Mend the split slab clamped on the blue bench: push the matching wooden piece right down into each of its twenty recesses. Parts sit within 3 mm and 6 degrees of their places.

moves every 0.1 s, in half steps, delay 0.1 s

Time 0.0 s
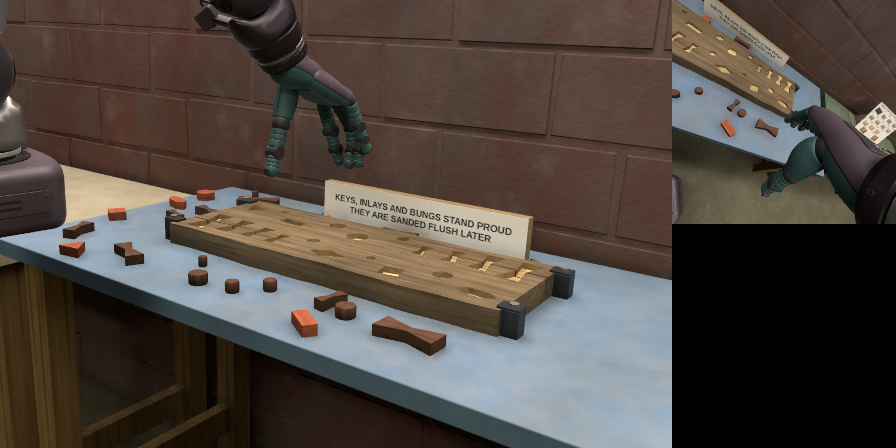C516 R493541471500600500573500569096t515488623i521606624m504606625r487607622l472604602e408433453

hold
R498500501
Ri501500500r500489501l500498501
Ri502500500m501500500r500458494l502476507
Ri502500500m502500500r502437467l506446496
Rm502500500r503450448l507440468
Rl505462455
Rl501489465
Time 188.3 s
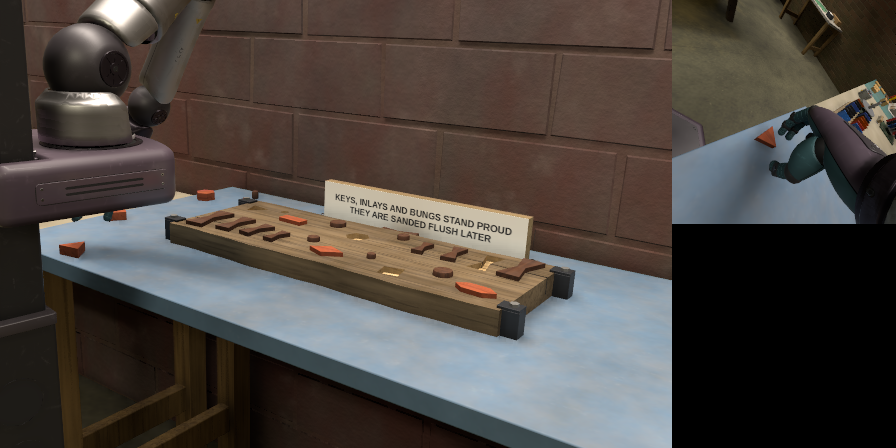C516 R383592584500600500400500499043t515518624i523576626m506576625r490540566l478539559e449466569

R472586493
R490572495
hold
R501518496
R501504497
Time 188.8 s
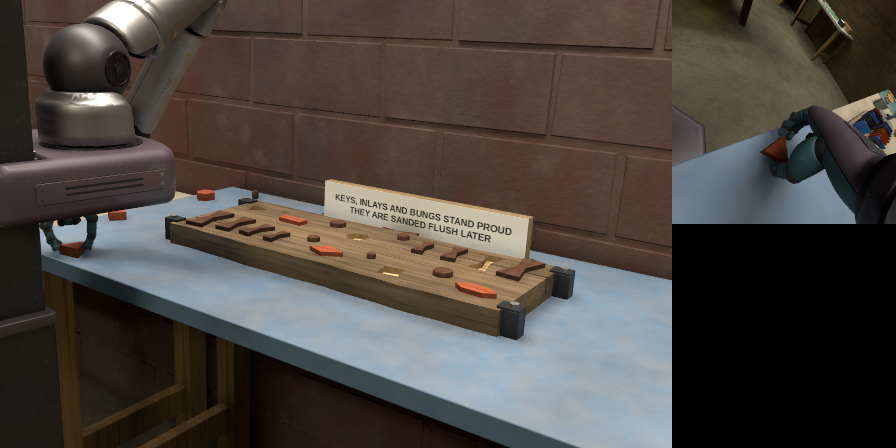C516 R378606583500600500400500495043t515518624i523576626m506576625r490540566l478539559e450479577

hold
hold
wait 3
Rt500505500i500494500m500495500
hold
Rt500505500i500494500m500495500
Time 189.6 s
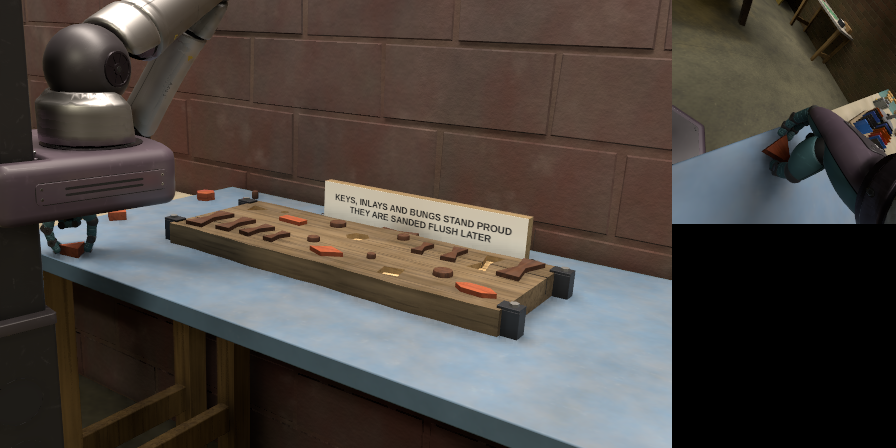C516 R378606583500600500400500495035t515521625i524571626m506572625r490540566l478539559e450479577

Rt500505500i500494500m500495500
Ri500494500m500495500
Rt500499500i500499500m500495500
Rm500494499
Rm501494499
Rm501494499
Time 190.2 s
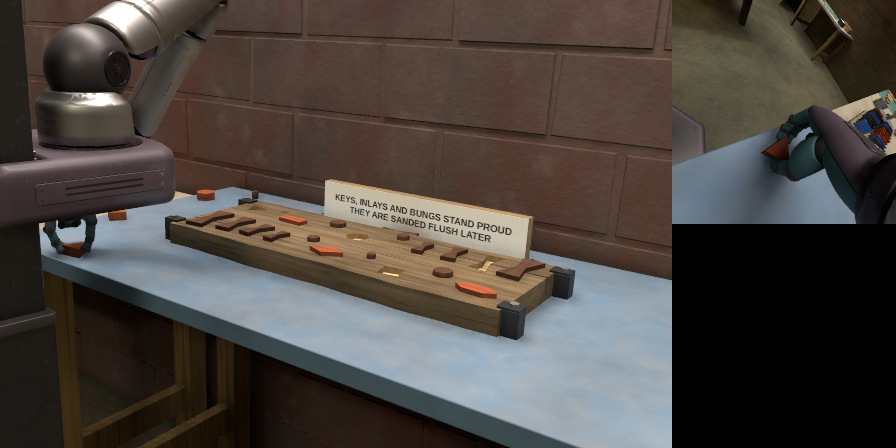C516 R378606583500600500400500495031t515521625i524567626m506566626r490540566l478539559e450479577

Rm500494500
Rt500512498i499494498m499496498r500500499l501500500
Rt501521495i499489497m499494496r500500497l501500498
Rt502525494i499488497m500492496
Rt501518496i499491498m500493497r500500497l501500497
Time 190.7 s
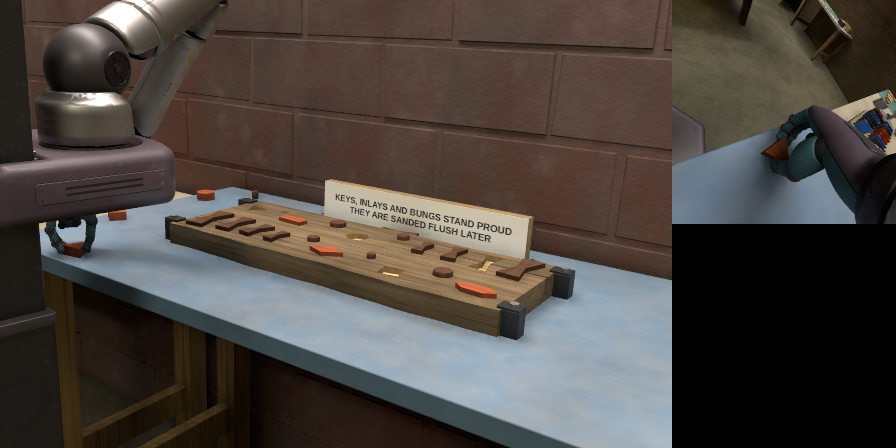C516 R378606583500600500400500495027t515523624i524566625m506564625r490540564l479539558e450479577

R499482498i498491498m500492497r500500497
R502454499t501515496i497490497l501500498
R511422507r500500497l500500498
R529398518
R546400529500508500500r500501497l500500498e488400428
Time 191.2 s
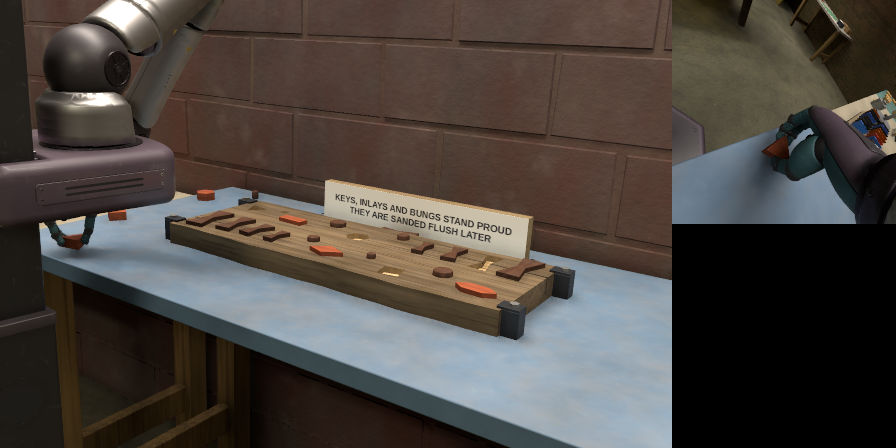C516 R379598584500600500400500495025t516524624i524566625m505563625r490540560l479540554e449469571

R554424534500520500500t501517495l500501498e503426435
R560454541500534500500t501519495i498488497m501490496r500501498l500501498e521458449
R566476545500544500500t501522494i498487496r500501498e534482459
R578488554500550500500t500515496i498490497m500492497l500501499e543494464
R589494563500552500500r499501499l500501499e544500468
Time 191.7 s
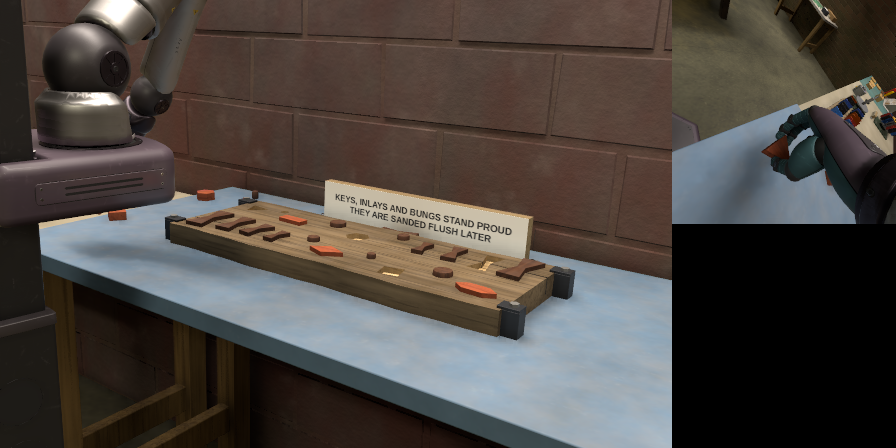C516 R391586593500600500401500514025t515524624i525566625m506564625r490541557l478541552e453459560

R600498569500552500500r499501499e541504471
R603500573500552500500t501516496r500502499e537506477
R606500574500552500500e531506481
R605498572500550500500
R605498572502550499500
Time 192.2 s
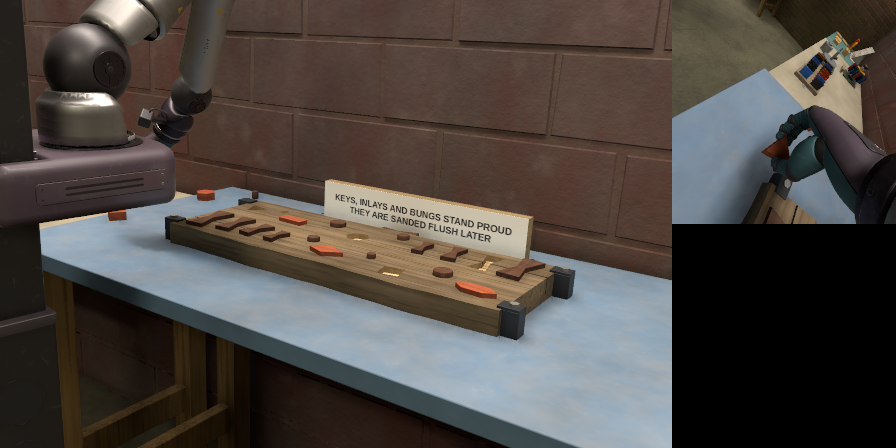C516 R411585607500600500413500549025t515524624i524565625m505563625r490543556l478542551e460460555

R605498572502550499500
R606498574502552499500
R606498574500552500500
R606498574500552500500
R606498574500552500500e495510516
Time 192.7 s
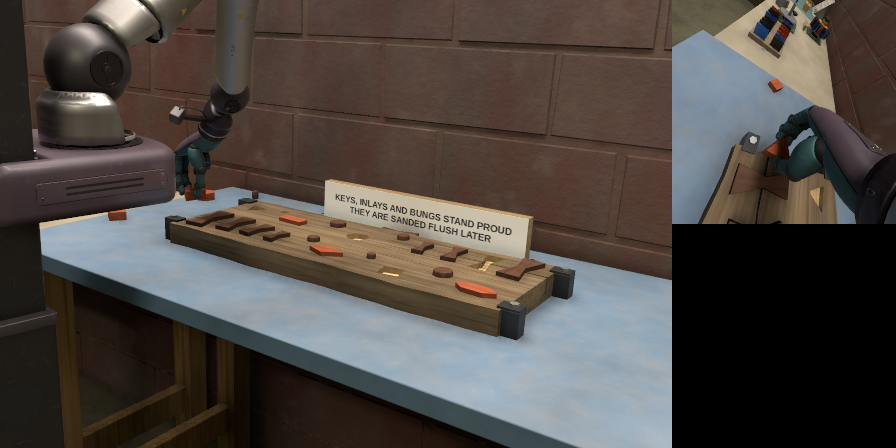C516 R433585623499600500436500577025t515524624i524565625m505563625r490543556l478542551e464462554

R605500572501550497500e491512522
R605498572501550497500e484514529
R597498568501548497500t501519495i498489497m501491496
R584496560502542499500t501517495i498490497m501492496
R561498543502530499500t501520495i497489497m501491496
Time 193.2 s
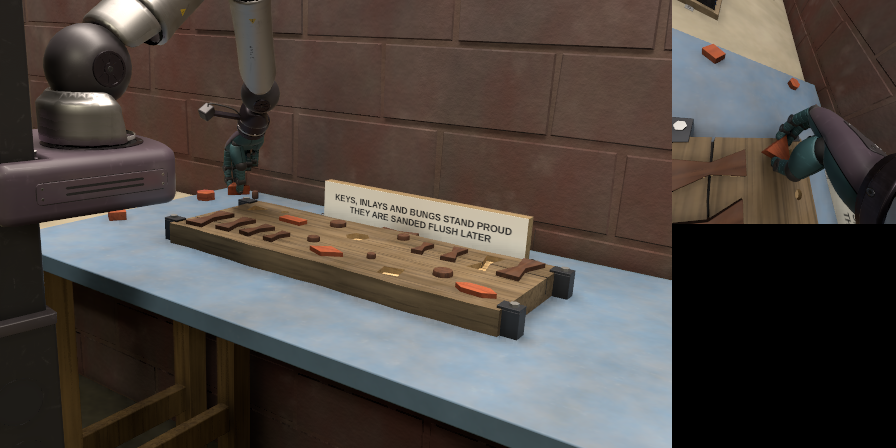C516 R454585638500600499467500594025t515524624i525565625m506563625r490543556l478542551e461465560

R535498522502518499500t501518496i497490497m500492497
Rt501516496
hold
R501498497i498490497
R499498498
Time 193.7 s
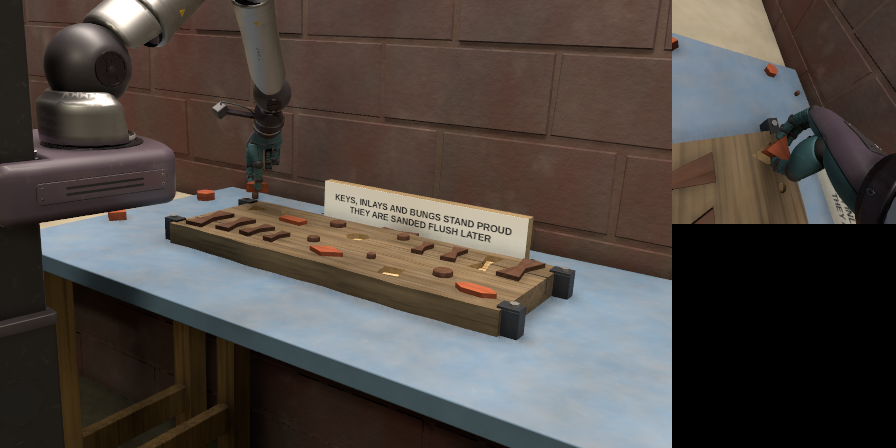C516 R460585643500600500477500597025t515524624i524566625m505563625r490543556l478542551e461466561

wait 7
R501498496
hold
hold
hold
R501524497501502497500
R501548497502502495500
R501560497
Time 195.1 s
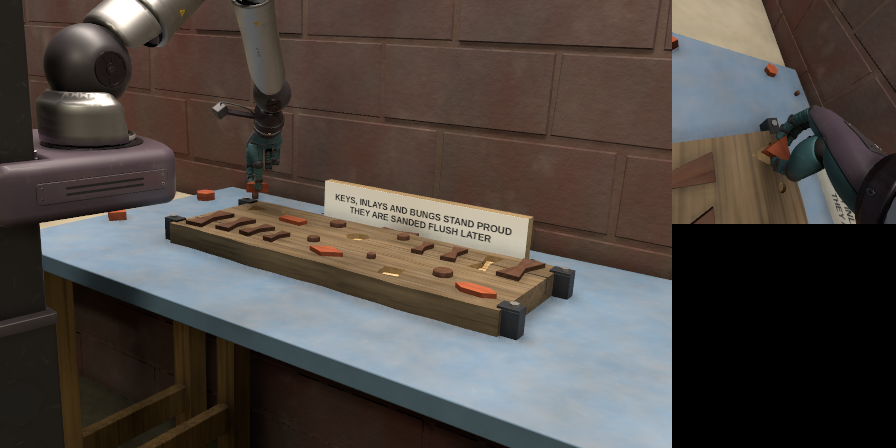C516 R460587643501600501477500597025t515524624i524566625m505563625r490543556l478542551e463468561

R501554497
R499546498
R499542496
R499528496
R501522496t501520495
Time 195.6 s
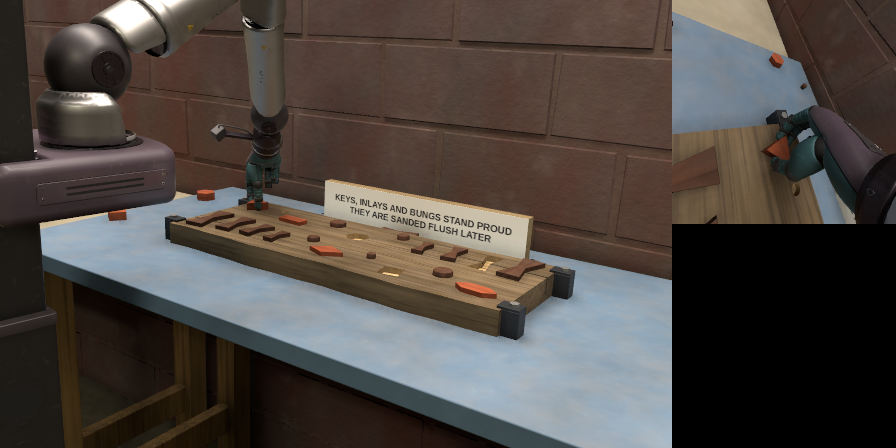C516 R460596643502600501478499598025t515524624i524565625m505563625r490543556l478542551e469475562

R501522496t502522494i498489497m500491496
Rt502524493m500490495
hold
Rt502525493i498488497m500489496
R501516496t501513497i499494498m500495498
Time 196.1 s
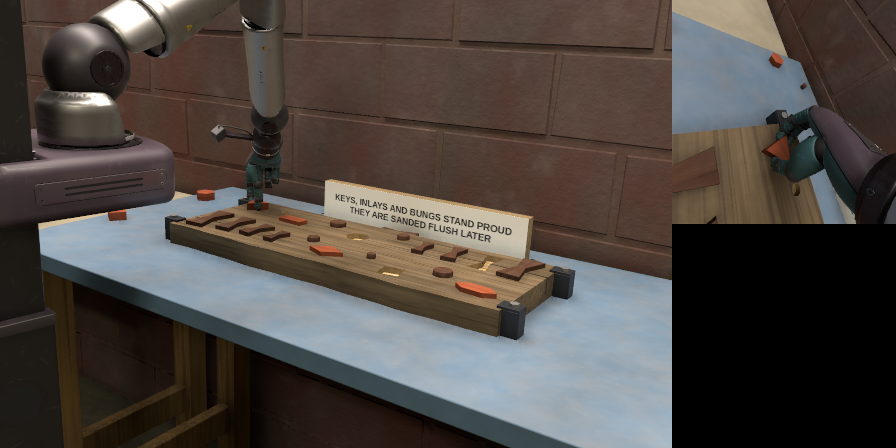C516 R460596643502600501478499598025t515524624i525565625m505563625r490543556l478542551e468475562

R501504496t500499500i499500500m500500501
R499498496t500497500i500502500m500502500
R499496496t500495500i500504500m500504499
R499484496t500494500i500509500m500511499r500499502l500499501
R499466496t500494500i499509500m501512500r500496504l501497503
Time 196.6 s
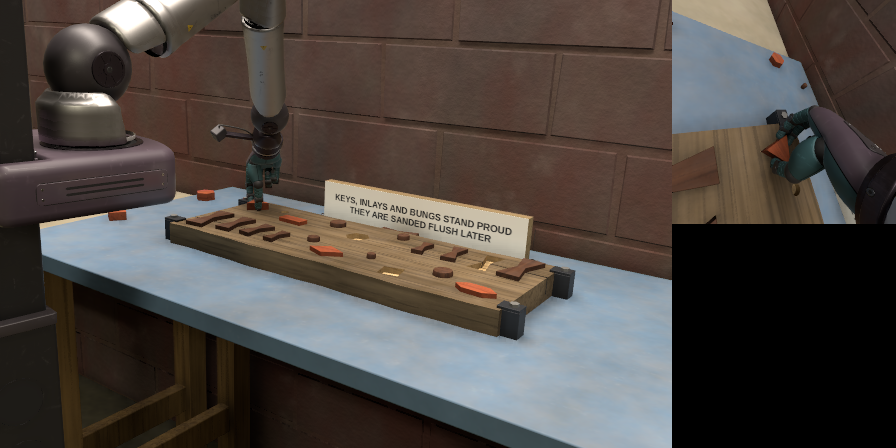C516 R460596643502600501478500598034t515519624i525570625m505568624r490543556l478541551e468475562

R499456503t500498501m501508501r500499505l501498505
R496462512503502501500t500502501i499501501m501502501r500499503l500499503
R493478523505500502500i500499500m501499500r499501504l500500502
R492492532506500504500r499500504l500501503
R493506530506500506500i500499500m500499500
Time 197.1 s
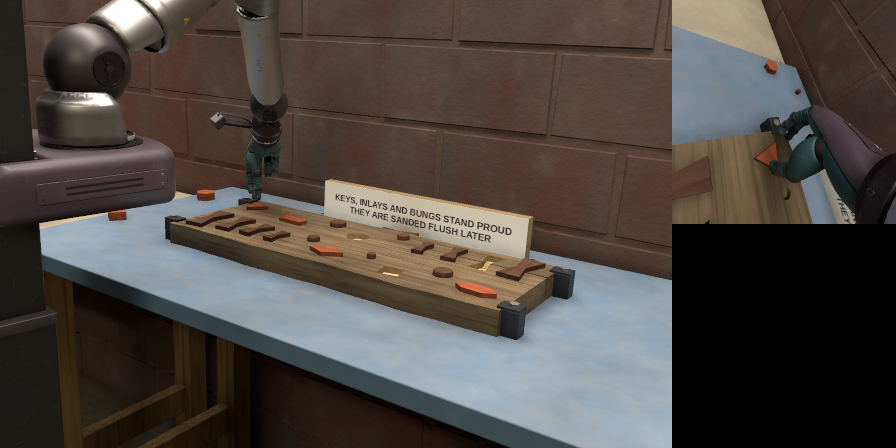C516 R459590646501600503478497598040t515519625i524574625m507575625r490541563l478539556e465471562

R495516516506500506500r500500502l501500502
R497522503506500504500
R501526496r500499501l500500501
R500530494l500500501
R500532494r500499501
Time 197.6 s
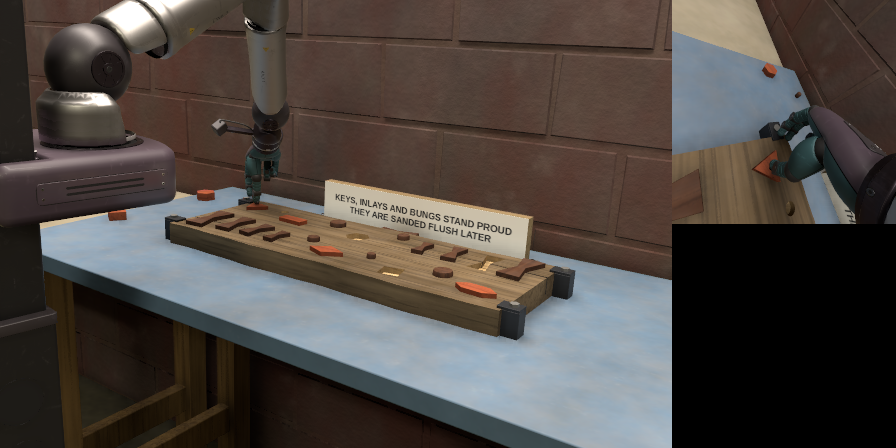C516 R459594649498600506478494597040t516519625i524574626m506574625r490541565l478539559e470477562

R498534494502500499500t499500500
R499536496
hold
hold
Rt499498501
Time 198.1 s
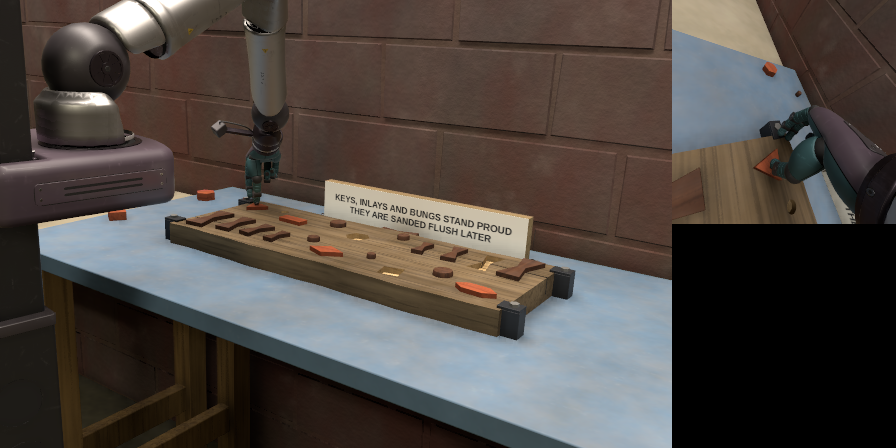C516 R459594648499600506479494598039t516520624i524574626m506574625r490540566l478539559e469477563

hold
R497526497t499494501i500504500m500503500
R486494496
R467460496t498493502i500503500m500503500e485466488
R430450499503496501500t499492502e469456496
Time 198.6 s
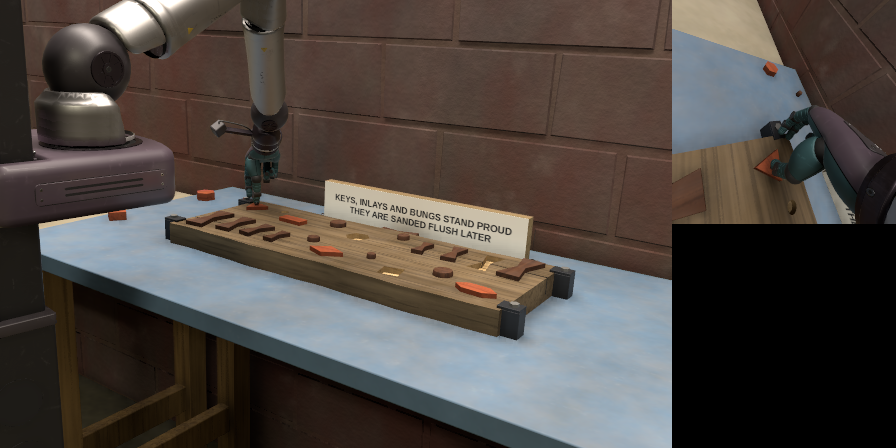C516 R457593648499600505478495597046t514516625i524578626m506577625r490540566l478539559e468476562

R394454500500494500500t500498500
R367476499497492499500t501502499
R357492502497492499500
R355496503497492499500
R355498503497492499500
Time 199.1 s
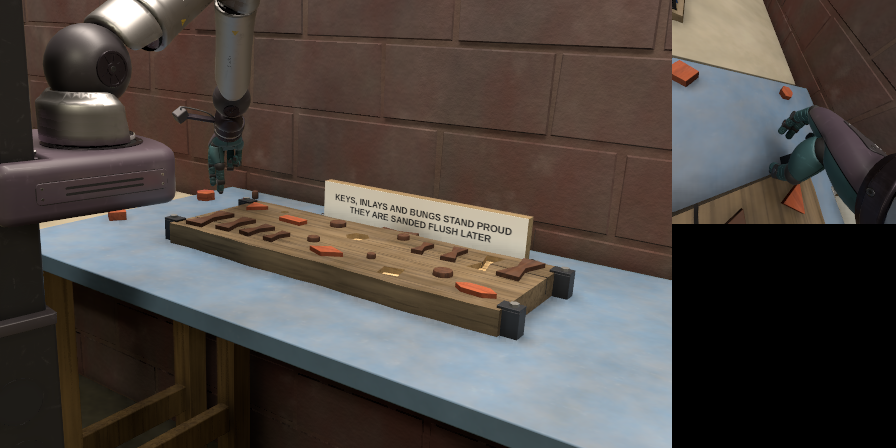C516 R432588649499600504474496596047t514515624i524578626m506578625r490540566l478539559e458470566

R355498501497492499500
R355498501497492499500
R355498501497492499500
R355498501497492499500e390492537
R355500501497492499500e376492532
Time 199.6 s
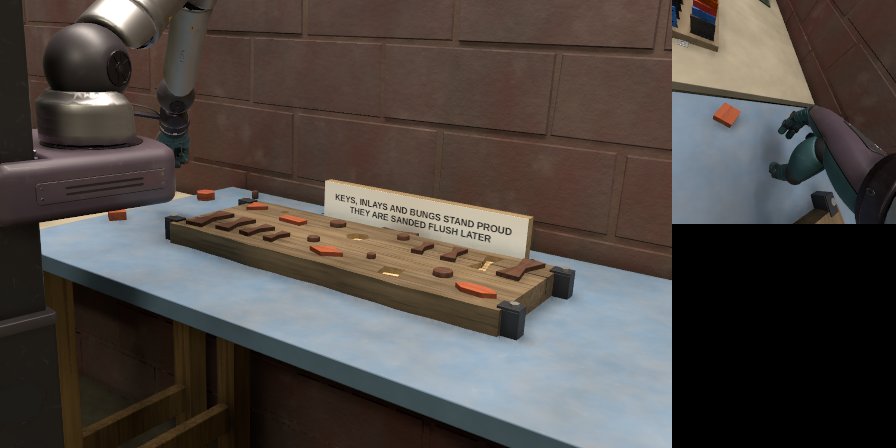C516 R402588650500600502468498595047t514516624i524578626m506578625r490540566l478539559e440468574

R361506501497492499500e375500530
R388540500497494499500e431538538
R422576499e494582551
R459598497
R485592499
